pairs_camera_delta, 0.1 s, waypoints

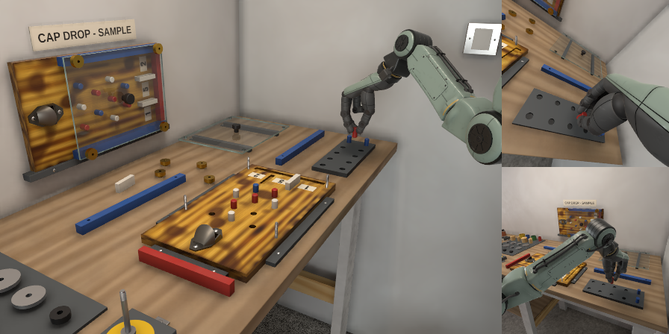R 296 -113 1186, 0 92 39, -69 -28 66, 3, tips 20 43 148, 31 65 149, 8 66 149, -14 48 74. Base. Camera 455, 0 -92 -39

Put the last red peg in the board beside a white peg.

position x=-27 y=+11 z=-41 rotation rx=-0.5 ry=+3.2 rz=+1.4 grip=-3 thumb thumb_x=+1 thumb_y=+8 thumb_z=-2 index index_x=-1 index_y=-5 index_z=-2 middle middle_x=+0 middle_y=-6 middle_z=-3 ring ring_x=+0 ring_y=+1 ring_z=-3 | base forward=+1 left=+0 turn_left=+0.0
